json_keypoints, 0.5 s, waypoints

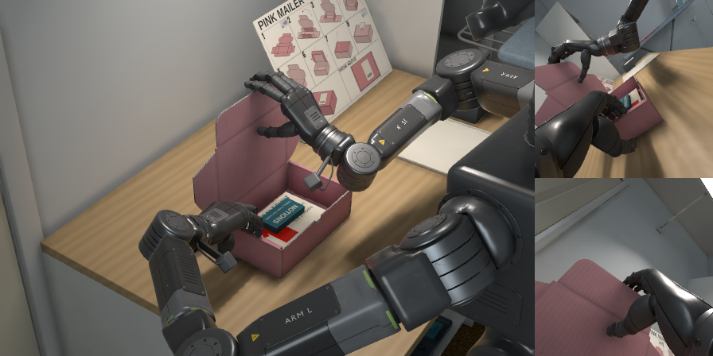R 576 -17 250, 96 7 -26, 26 2 97, 83, tips 15 -1 125, 21 97 126, 4 98 125, -12 98 122, -28 98 106. L 470 137 72, 4 -44 -90, -7 90 -44, 53, tips 15 -14 125, 21 -81 126, 4 -81 125, -12 -81 122, -27 -83 109. Base. Camera -302 944 1044, 54 -60 -59, -75 -67 0
{"right": {"points": [460.1, -25.5, 280.8, 562.3, -17.8, 199.7, 589.0, -15.6, 299.7], "thumb": [15.5, -0.7, 125.3], "index": [21.0, 97.3, 125.7], "middle": [3.8, 98.2, 125.5], "ring": [-12.5, 97.6, 121.9], "little": [-27.8, 97.8, 105.7]}, "left": {"points": [465.4, 189.0, 180.1, 468.1, 169.2, 56.3, 472.8, 104.2, 88.1], "thumb": [15.1, -13.5, 124.6], "index": [20.9, -80.7, 126.0], "middle": [4.3, -81.4, 125.1], "ring": [-12.5, -81.3, 121.8], "little": [-27.4, -83.1, 109.5]}, "base": [0.0, 0.0, 0.000]}

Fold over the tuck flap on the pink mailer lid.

{"right": {"points": [464.0, -25.7, 274.5, 567.3, -17.7, 197.7, 591.8, -15.8, 288.8], "thumb": [15.4, 2.3, 124.9], "index": [21.0, 94.1, 125.4], "middle": [3.8, 89.2, 125.4], "ring": [-12.4, 92.4, 121.8], "little": [-27.8, 92.8, 108.0]}, "left": {"points": [465.6, 187.7, 175.6, 467.5, 168.5, 52.1, 472.4, 105.5, 81.7], "thumb": [15.2, -13.1, 124.5], "index": [20.9, -78.6, 125.0], "middle": [3.3, -77.9, 126.1], "ring": [-12.5, -81.2, 121.8]}}
